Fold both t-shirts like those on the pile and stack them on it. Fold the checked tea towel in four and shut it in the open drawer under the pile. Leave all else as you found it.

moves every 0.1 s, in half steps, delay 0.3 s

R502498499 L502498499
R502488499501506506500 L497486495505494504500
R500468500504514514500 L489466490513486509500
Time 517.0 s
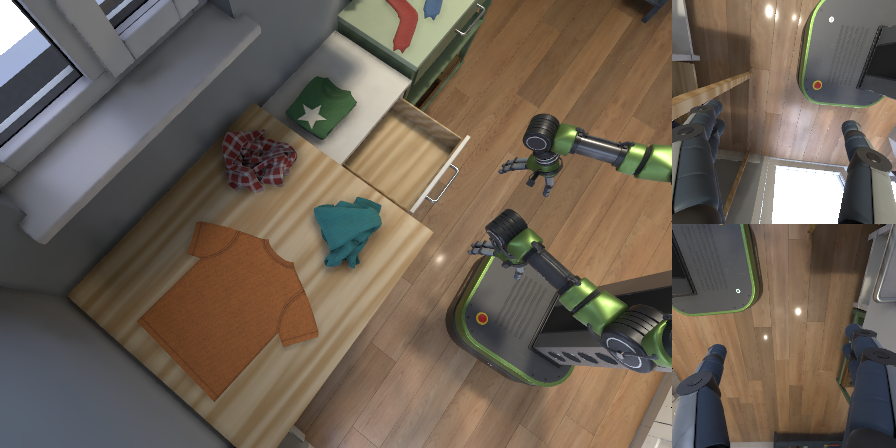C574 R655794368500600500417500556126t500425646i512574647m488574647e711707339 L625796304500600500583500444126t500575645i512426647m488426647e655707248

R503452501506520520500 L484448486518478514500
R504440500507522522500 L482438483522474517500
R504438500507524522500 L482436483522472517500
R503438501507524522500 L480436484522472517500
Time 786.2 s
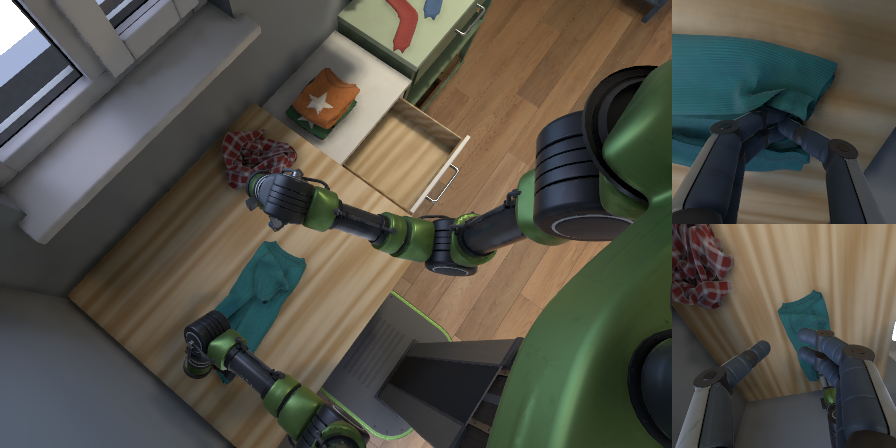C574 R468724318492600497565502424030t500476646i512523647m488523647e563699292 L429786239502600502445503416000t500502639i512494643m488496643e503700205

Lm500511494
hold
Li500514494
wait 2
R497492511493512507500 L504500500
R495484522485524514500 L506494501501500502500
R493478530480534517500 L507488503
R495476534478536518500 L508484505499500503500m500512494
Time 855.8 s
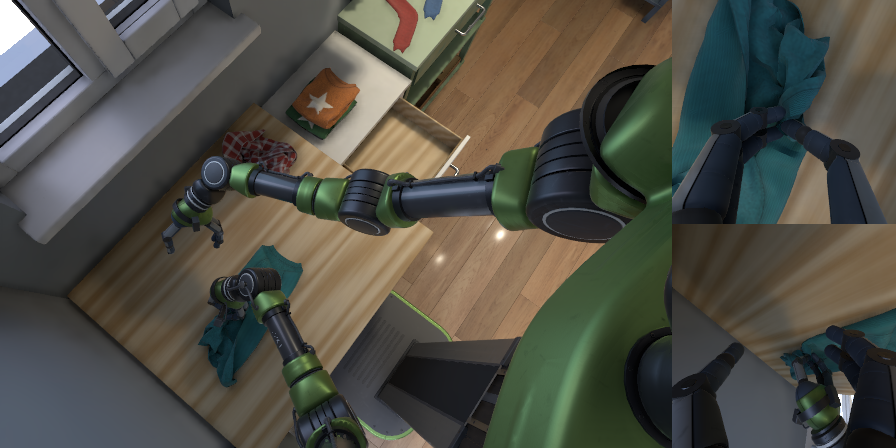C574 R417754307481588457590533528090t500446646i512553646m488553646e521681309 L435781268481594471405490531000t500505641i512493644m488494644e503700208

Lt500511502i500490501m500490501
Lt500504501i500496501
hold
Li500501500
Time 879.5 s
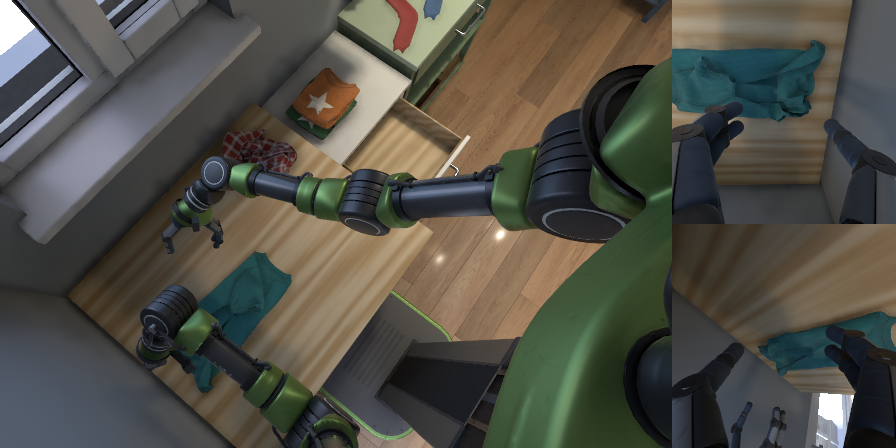C574 R417754307481588457590533528090t500446646i512553646m488553646e521681309 L418745248500600499430500428089t500554646i512448647m488447646e499699208

hold
R521502496504496502500t500502500i500496500m500496500
R542506492508492505500t500511500i500488500m500488500
R563510487511488507500i500488500m500487500
R570512484514486508500t500511500i500488500m500488500
R575516481515484509500t500511499i500488500m500488500
R578520477515482509500t500512500i500488500m500488500
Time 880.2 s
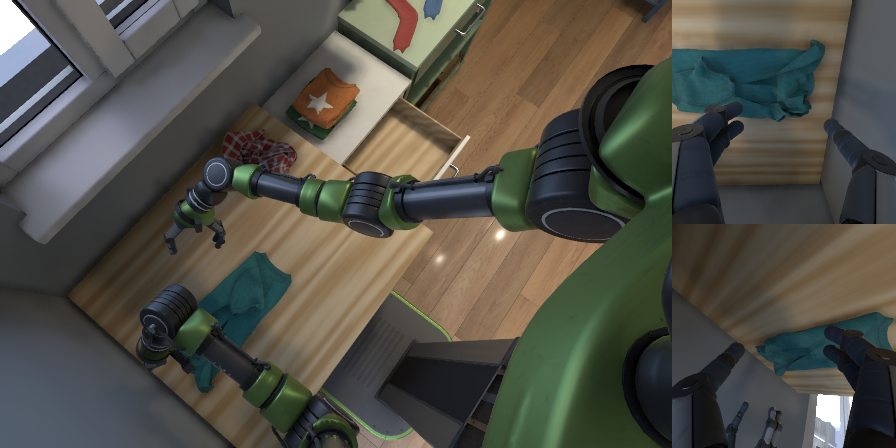C574 R420755307481589459589534530084t500448646i512550646m488550646e524683307 L418745248500600499430500429089t500554646i512448647m488447646e499699208

R580522473515480509500t500512500i500489500m500489500
R580524469517478508500t500504500i500497500m500497500
R581526463517478508500t500512497i500490498m500490498
R583526460517478508500t500503500i500498500m500498500
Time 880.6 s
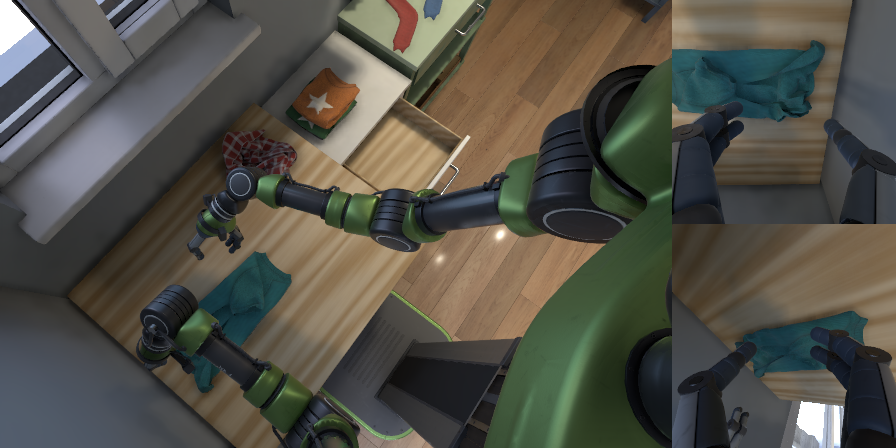C574 R432758304479591465584535542055t500463645i512535647m488535646e538692302 L418745247500600499430500429089t500554646i512448647m488447646e499699208

R579528460516478507500t500511497i500492498m500492498
R573532462516478507500t500497501i500502501m500502501
R556542469513480506500t500497501
R543552475509486504500
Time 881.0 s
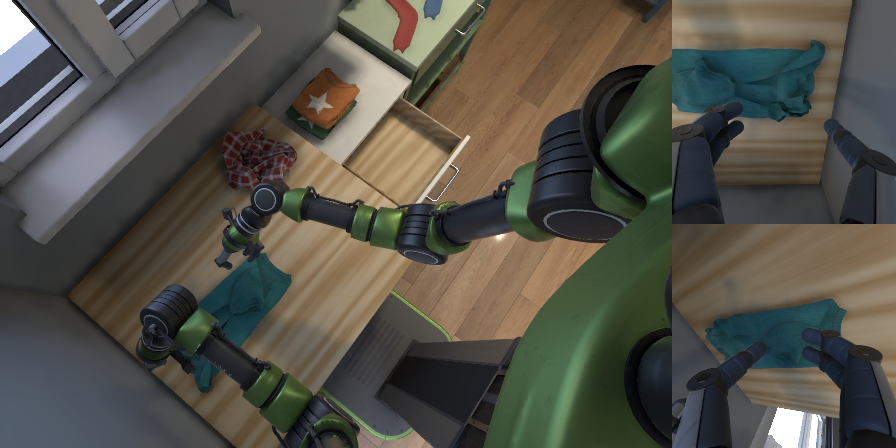C574 R446762298479594472576534556036t500473644i512526646m488526646e552697297 L418745248500600499430500429089t500554646i512448647m488447646e499699208

R527566483
R519574488
R510554494
hold
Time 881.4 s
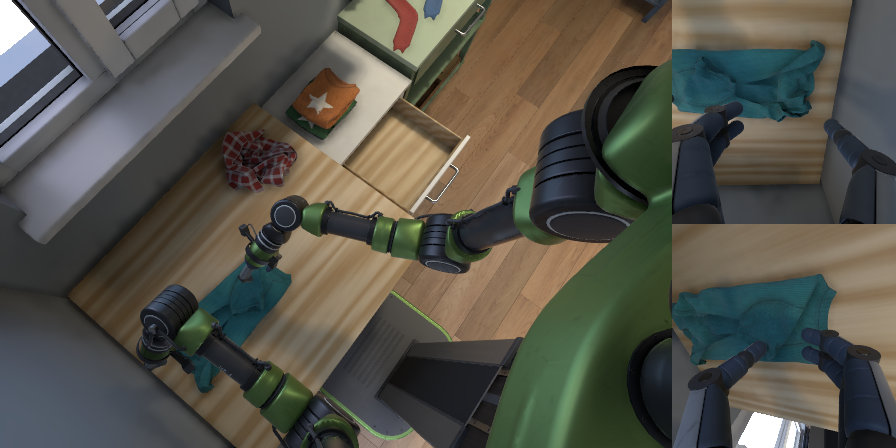C574 R457769292478595478567531567039t500472645i512528646m488527646e561699293 L418745248500600499430500429089t500554646i512448647m488447646e499699208

hold
hold
R503500501
R505504504
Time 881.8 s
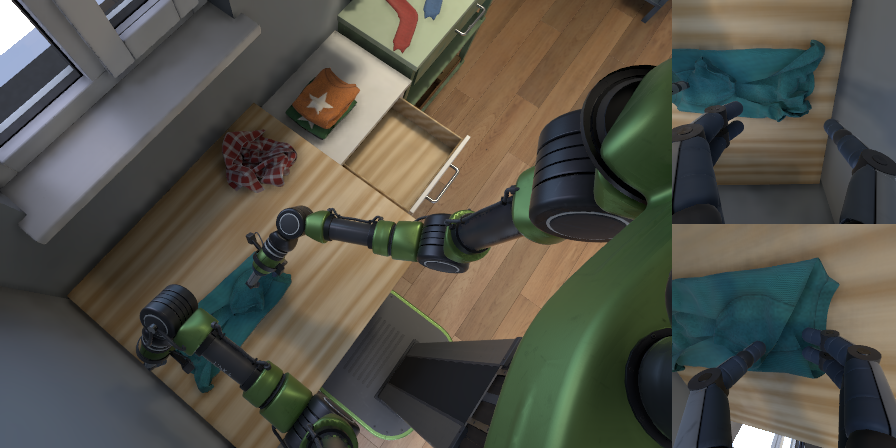C574 R459779291479595478567531568040t500471646i512528647m488528647e560699294 L418745248500600499430500429089t500554646i512448647m488447646e499699208

R505508508
hold
R503504505
R503502501
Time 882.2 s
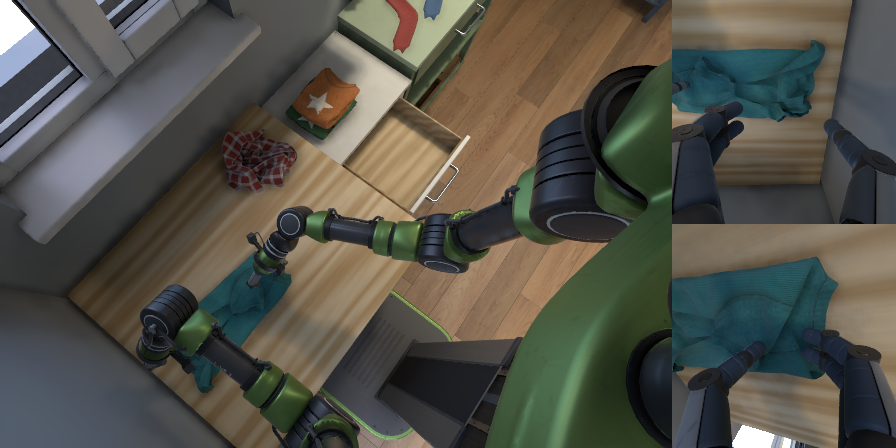C574 R459780291479595478567531568040t500471646i512528647m488528647e560699294 L418745248500600499430500429089t500554646i512448647m488447646e499699208

R502502499
R502502499
R502502499
R502502499
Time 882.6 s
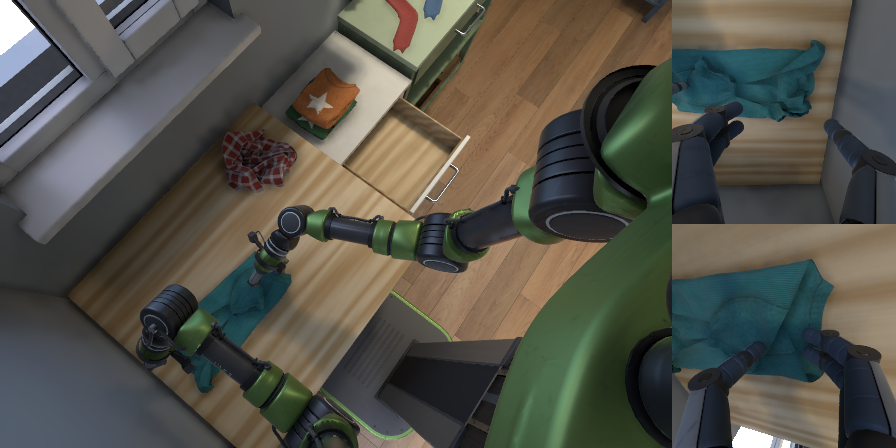C574 R460781292479595478567531568040t500471646i512528647m488528647e560699294 L418745248500600499430500429089t500554646i512448647m488447646e499699208

hold
hold
hold
R506500501
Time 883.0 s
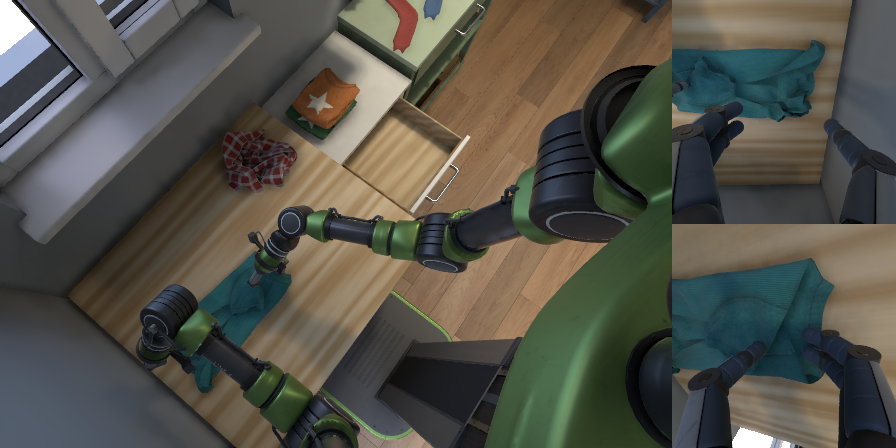C574 R460781292479595478567531568040t500471646i512528647m488528647e559699294 L418745248500600499430500429089t500554646i512448647m488447646e499699208

R509500504
R519502507
R527502509
R534502512
R535502514
R536502515
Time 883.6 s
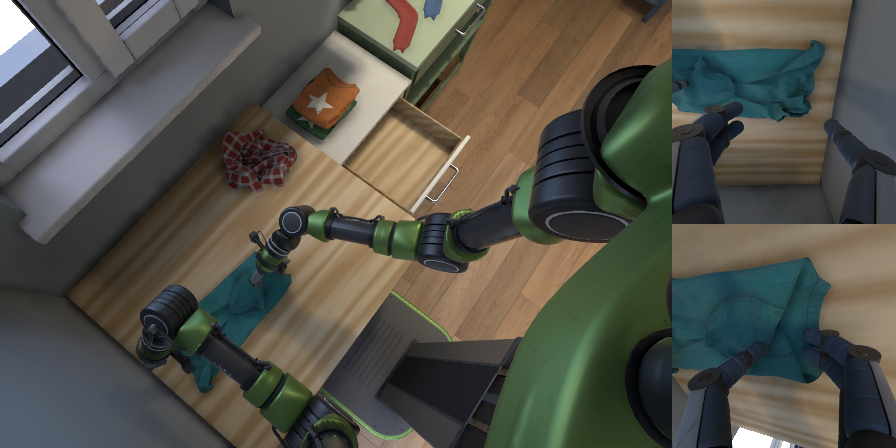C574 R460781292479595478567531568040t500471646i512528647m488528647e560699294 L418745248500600499430500429089t500554646i512448647m488447646e499699208

R535504514
R535502514
R535502514
R535502514
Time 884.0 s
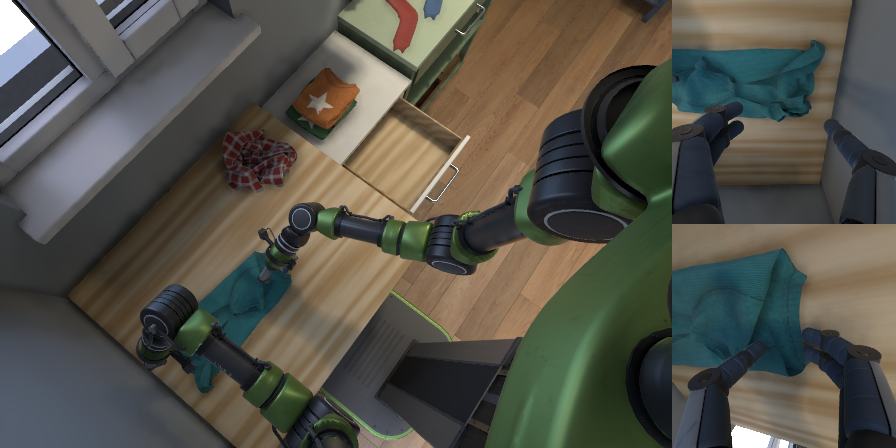C574 R466782294479595478567531568040t500471646i512528647m488528647e565699293 L418745248500600499430500429089t500554646i512448647m488447646e499699208

R535502514
R536504513
R536504513
R534504512
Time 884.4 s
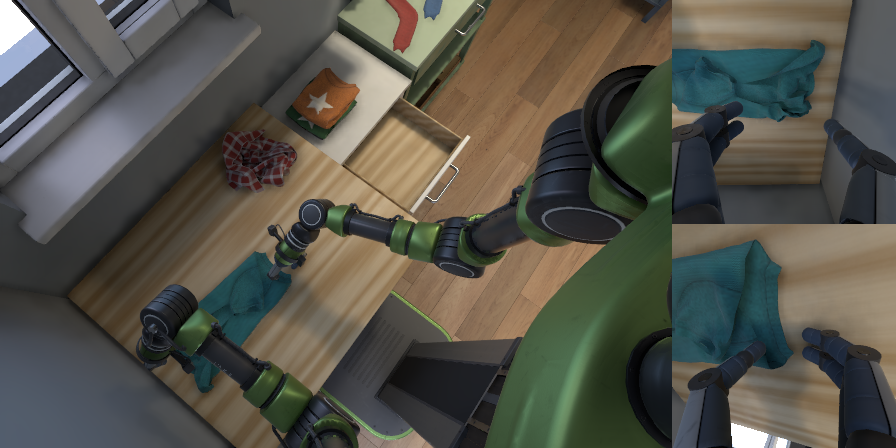C574 R472783297478595478567531568040t500471646i512528647m488528647e569700292 L418745248500600499430500429089t500554646i512448647m488447646e499699208

R525502510
R519502507
hold
hold
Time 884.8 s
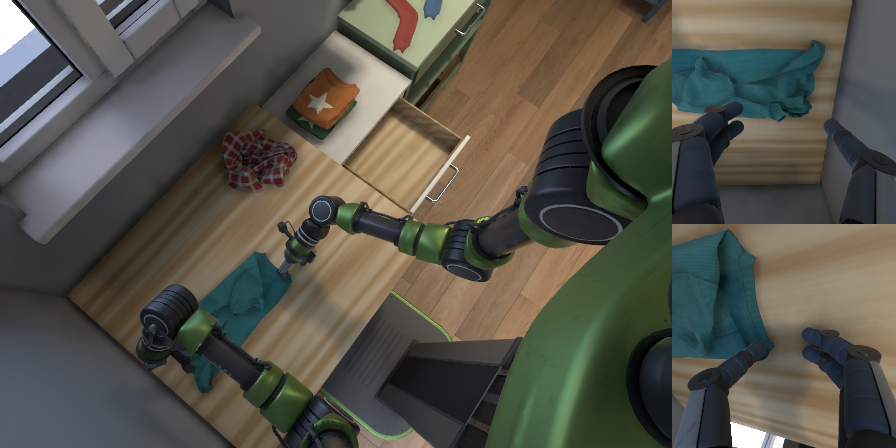C574 R478783299478595478567531568040t500471646i512528647m488528647e573700290 L418745248500600499430500429089t500554646i512448647m488447646e499699208

hold
R498480497
R491462494501498502500
R482452490
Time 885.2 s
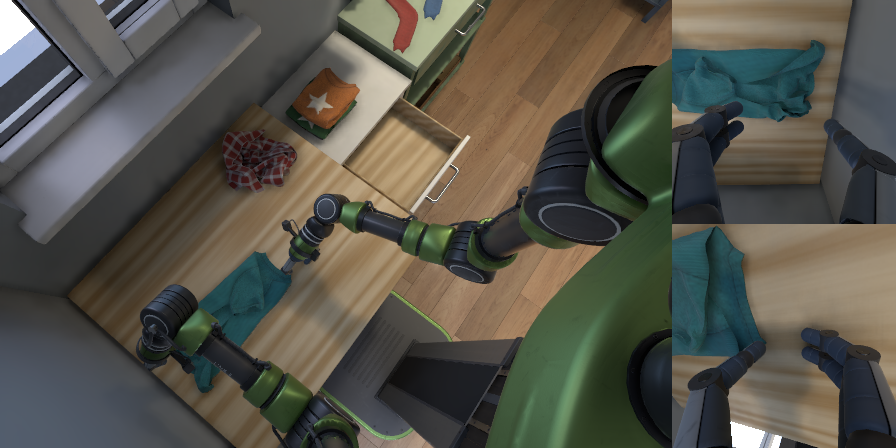C574 R480784300479595478567531568039t500471646i512527646m488527646e574700290 L418745248500600499430500429089t500554646i512448647m488447646e499699208

R474456485
R460472478
R445486473
R433496469
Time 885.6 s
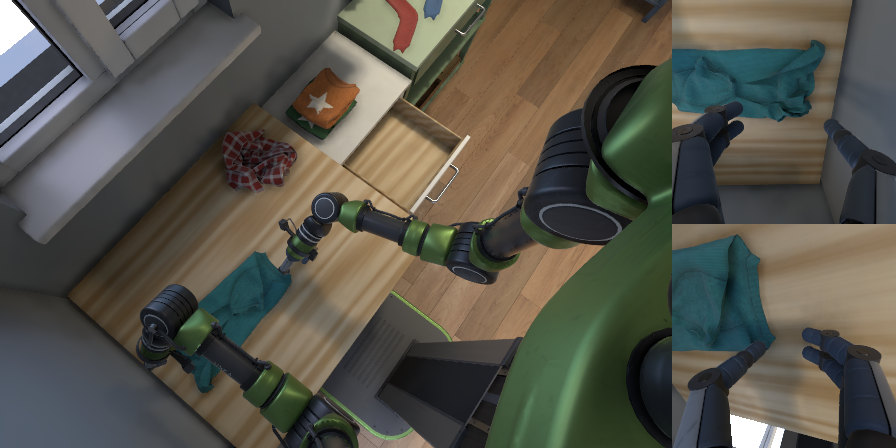C574 R478778299478595478566531568040t500471646i512528647m488528647e576700289 L418745248500600499430500429089t500554646i512448647m488447646e499699208

R430500468
R438504473
R454512479
R471528488
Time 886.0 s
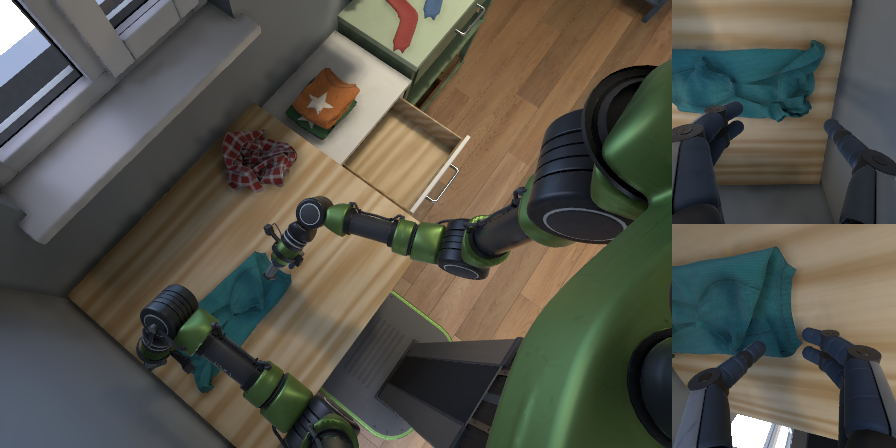C574 R470776295478595478566531569040t500471646i512528647m488528647e571700291 L418745248500600499430500429089t500554646i512448647m488447646e499699208

R483540492
R492532495
R497516499
hold
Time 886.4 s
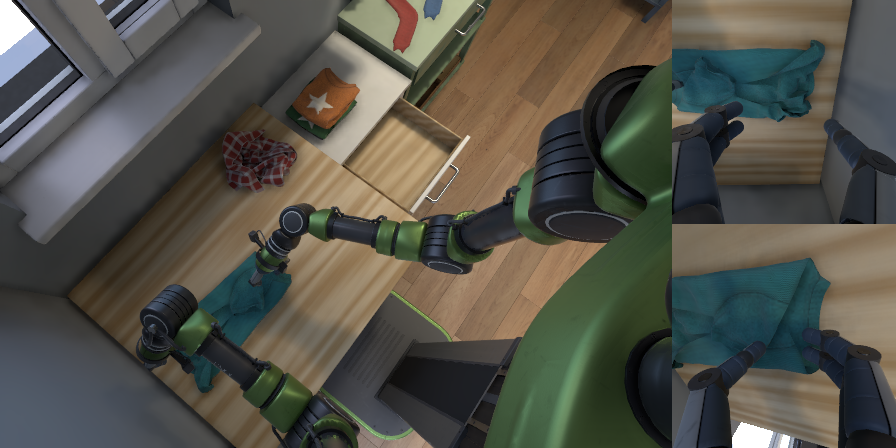C574 R460779291478595478566531569040t500471646i512528647m488528647e562699293 L418745248500600499430500429089t500554646i512448647m488447646e499699208

hold
hold
hold
hold
R502500499
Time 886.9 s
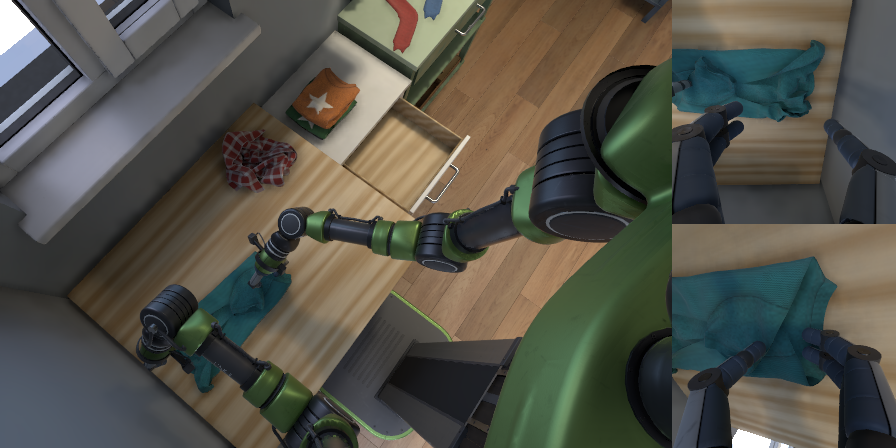C574 R460782291478595478566531569040t500471646i512528647m488528647e559698294 L418745248500600499430500429089t500554646i512448647m488447646e499699208

R502502499
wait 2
R500500500
R501502502
hold
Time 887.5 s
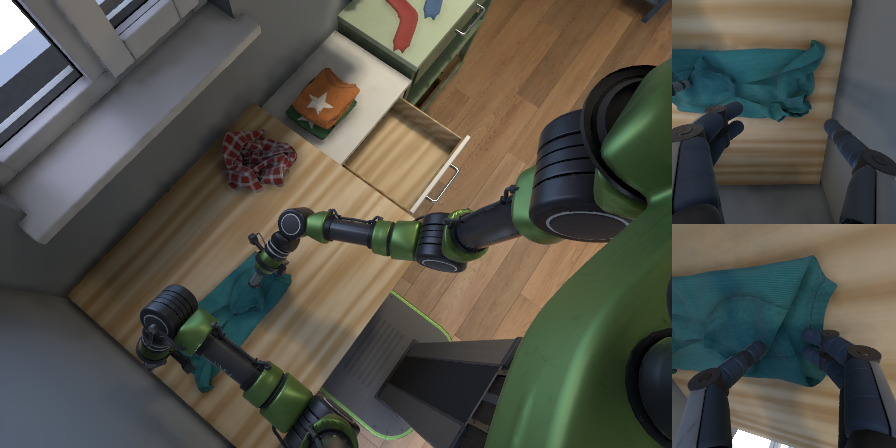C574 R460783291478595478566531569040t500471646i512528647m488528647e559698294 L418745248500600499430500429089t500554646i512448647m488447646e499699208

R503502501
R502502499
hold
hold
hold
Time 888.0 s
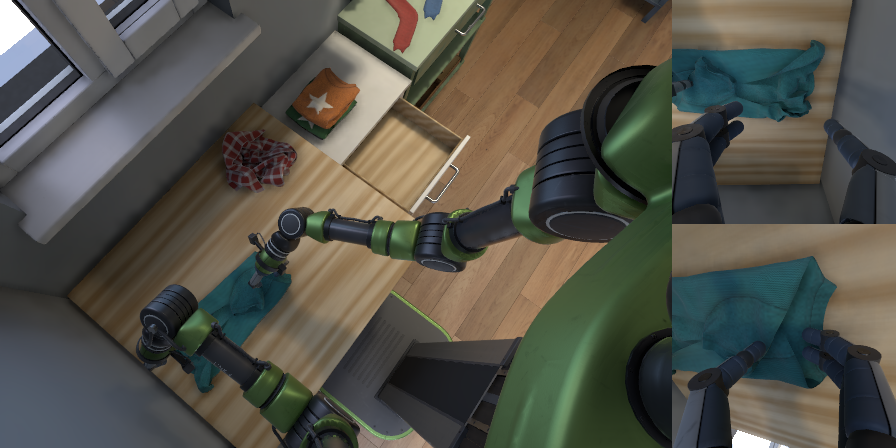C574 R460783291478595478566531568040t500471646i512528647m488528647e559698294 L418745248500600499430500429089t500554646i512448647m488447646e499699208

hold
hold
R502502499
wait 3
R504502500
R511502503
R519502507m500502501
R528502511
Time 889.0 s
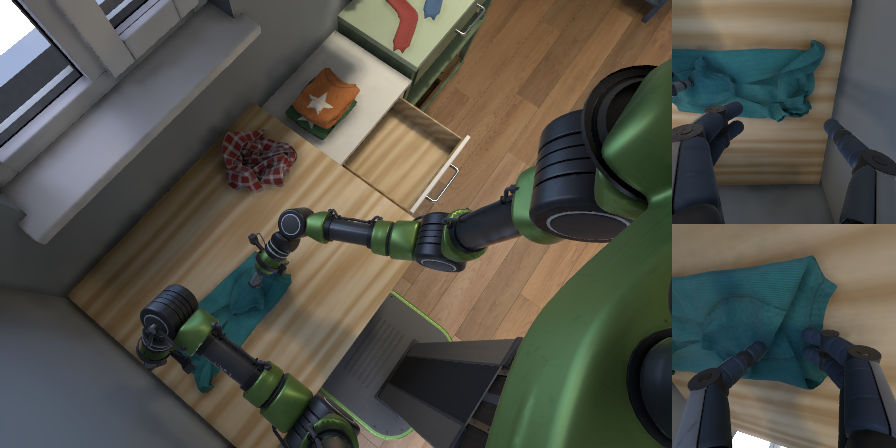C574 R460783291478595478566531569039t500471646i512528646m488527646e558698294 L418745248500600499430500429089t500554646i512448647m488447646e499699208

R534502512
R538502512i500502501
R539502513m500504501
R539504513
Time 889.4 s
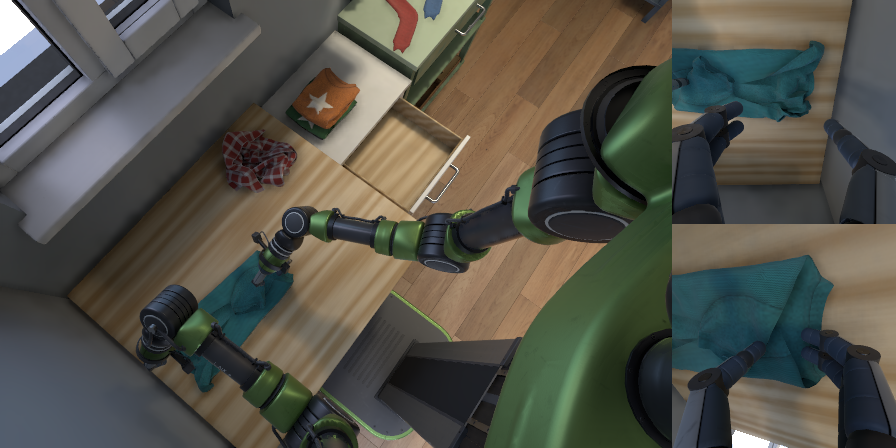C574 R462783293478595478566531569038t500471646i512527646m488526646e560699294 L418745248500600499430500429089t500554646i512448647m488447646e499699208

R537504514i500503501m500505501
R537504514
R539502513i500504501
R539502513m500506501
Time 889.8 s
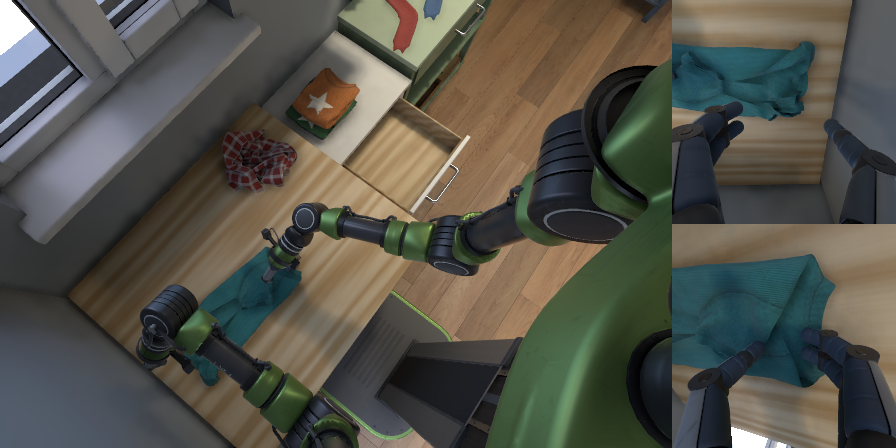C574 R468783295478595478566531569038t500471646i512526647m488526646e565699293 L418745248500600499430500429089t500554646i512448647m488447646e499699208

R539504513i500505501
R538504512m500506501
R535504511
R530504510m500506501
